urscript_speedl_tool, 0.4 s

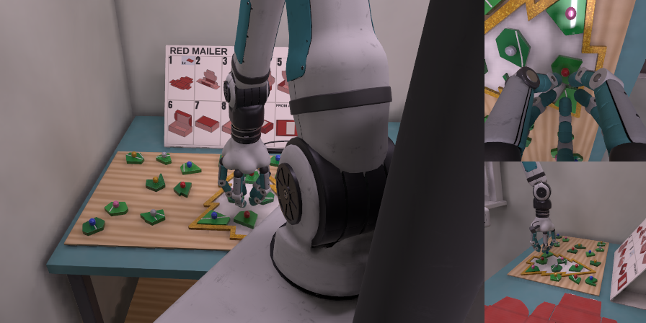R 8 551 708, 0 100 0, -83 0 -56, 25, tips 0 -20 147, 20 -6 147, 12 16 146, -12 16 147, -20 -6 147. Base. Camera 1412, 0 55 84, 100 0 0

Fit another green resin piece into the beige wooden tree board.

speedl(in_tool([0.003, -0.007, 0.101, 0.00, 0.00, 0.00]), a=5)
rq_move(230)
set_thumb([0.000, 0.012, 0.000])
set_index([-0.013, 0.005, 0.000])
set_middle([-0.008, -0.008, 0.000])
set_ring([0.008, -0.010, 0.000])
set_little([0.015, 0.005, -0.002])
set_base([0.000, 0.000, 0.000])
